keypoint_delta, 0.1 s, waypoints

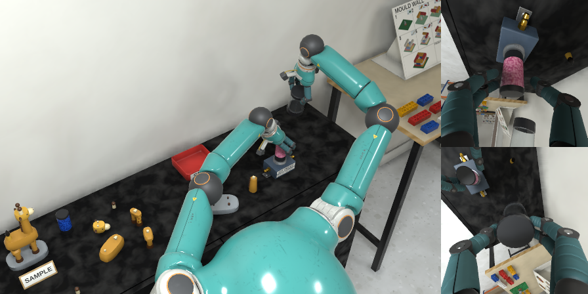R 278 1041 1438, -2 95 30, -32 -29 90, 46, tips 0 -32 145, 12 32 147, -12 32 147. L 218 1185 1340, 36 83 43, -77 0 64, 52, tips 0 35 146, 12 -34 147, -12 -34 147. Base. Camera 1299, 1 67 75, 100 -1 0

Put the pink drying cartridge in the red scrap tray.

R500500500495495513504504486t500525491i500479495m500479495 L503500500504500495492501505t500494500i500505500m500505500 B500500500
